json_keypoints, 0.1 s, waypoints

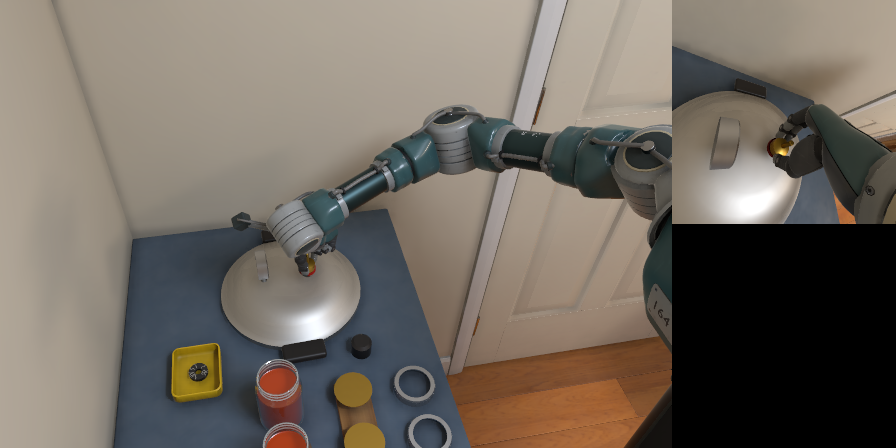R 501 -425 82, 1 0 -100, -42 -91 -1, 21, tips 13 28 124, 24 63 125, 7 64 125, -10 43 56, -22 42 51. Base. Camera 584 342 944, -13 -70 -70, -98 18 0
{"arm": {"points": [499.7, -425.8, 201.6, 509.2, -407.0, 81.7, 492.3, -443.8, 81.5], "thumb": [13.3, 28.0, 124.1], "index": [23.9, 63.4, 125.0], "middle": [6.8, 63.7, 125.4], "ring": [-10.2, 42.7, 56.2], "little": [-22.0, 41.9, 51.1]}, "base": [0.0, 0.0, 0.000]}

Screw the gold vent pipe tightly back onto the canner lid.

{"arm": {"points": [498.7, -426.5, 201.8, 504.9, -413.5, 81.9, 494.1, -437.4, 81.6], "thumb": [17.3, 43.0, 120.1], "index": [22.9, 57.4, 123.0], "middle": [5.8, 56.7, 122.4], "ring": [-10.3, 42.9, 56.0], "little": [-21.3, 41.1, 50.8]}, "base": [0.0, 0.0, -0.001]}
